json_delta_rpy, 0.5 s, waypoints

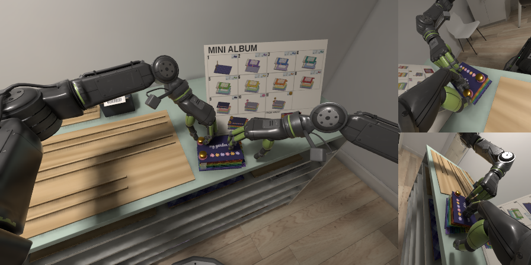R 440 -97 849, 7 26 -96, 18 95 27, 67, tips 15 6 124, 23 88 125, 7 88 125, -10 40 66, -21 39 59. L 463 39 865, -5 0 -100, 20 98 -1, 14, tips 15 -33 124, 24 -63 125, 6 -61 125, -10 -42 56, -22 -42 51. Base. Head 6 46. Camera 100 7 1263, 69 7 -72, 10 -100 0

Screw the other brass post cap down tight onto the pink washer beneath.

{"right": {"position": {"x": -3.2, "y": -4.0, "z": -18.8}, "rotation": {"roll": -3.0, "pitch": 1.7, "yaw": 0.0}, "grip": 0.54, "thumb": {"thumb_x": 0.1, "thumb_y": 0.1, "thumb_z": 0.0}, "index": {"index_x": 0.7, "index_y": -0.2, "index_z": 0.8}, "middle": {"middle_x": -1.3, "middle_y": -12.1, "middle_z": 1.4}, "ring": {"ring_x": -0.1, "ring_y": 0.2, "ring_z": -0.2}, "little": {"little_x": 0.3, "little_y": 0.0, "little_z": 0.0}}, "left": {"position": {"x": -0.7, "y": -0.1, "z": 0.0}, "rotation": {"roll": -0.2, "pitch": -0.7, "yaw": -58.6}, "grip": 0.00, "thumb": {"thumb_x": 1.2, "thumb_y": -17.8, "thumb_z": -6.5}, "index": {"index_x": -1.9, "index_y": 12.2, "index_z": -4.0}, "middle": {"middle_x": -0.1, "middle_y": 10.1, "middle_z": -4.0}, "ring": {"ring_x": 0.0, "ring_y": -1.3, "ring_z": -0.1}, "little": {"little_x": 0.6, "little_y": 0.5, "little_z": 0.1}}, "base": {"forward": -0.1, "left": 0.0, "turn_left": 0.0}}
